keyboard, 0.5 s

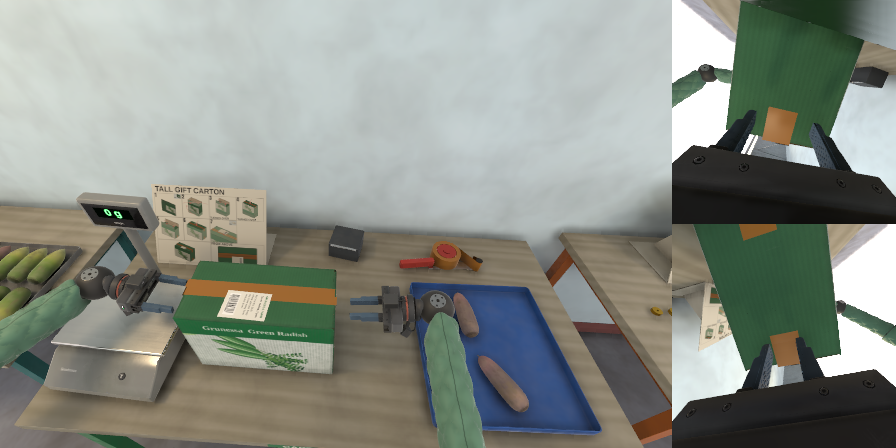R 65 704 437, -99 14 7, -7 0 -100, 33. L -416 703 471, 99 15 -7, 7 0 100, 75. Base. Camera 915, 2 68 74, 100 -2 0

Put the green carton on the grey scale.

R> a29 w2 z57 L> d30 s2 z15
